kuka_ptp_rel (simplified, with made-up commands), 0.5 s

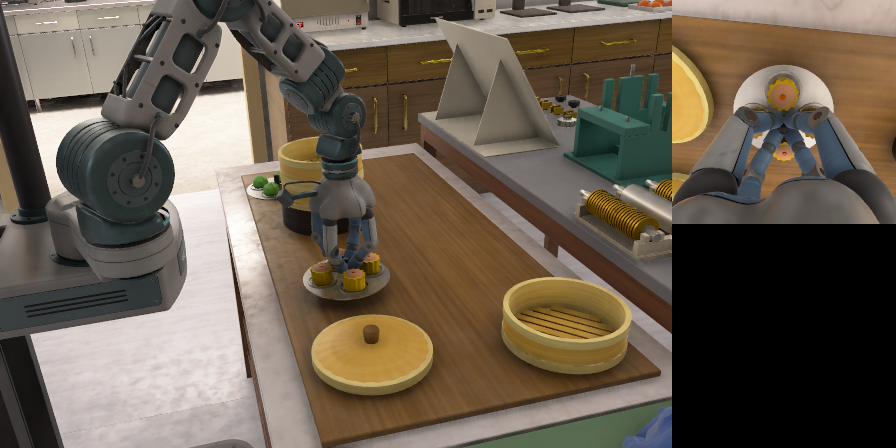R joints 69 -96 32 113 1 36 -22, 443 6 780, 0 -1 -100, 66 75 -1, 7, tips 0 -13 158, 13 0 157, 0 13 158, -14 0 157. Torso joints 538. Base. Camera 215 -960 1306, 20 89 -42, 97 -24 -5

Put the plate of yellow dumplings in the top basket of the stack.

PTP_REL {A1 -7.35, A2 -1.83, A3 -7.60, A4 -10.15, A5 -0.15, A6 17.74, A7 21.22}
GRIP(0.0)
SET_thumb({thumb_x 0.0, thumb_y 1.3, thumb_z -0.8})
SET_index({index_x -2.5, index_y 0.0, index_z -1.9})
SET_middle({middle_x 0.0, middle_y -2.9, middle_z -1.9})
SET_ring({ring_x 2.5, ring_y 0.0, ring_z -1.1})
SET_torso({t1 -1.0})
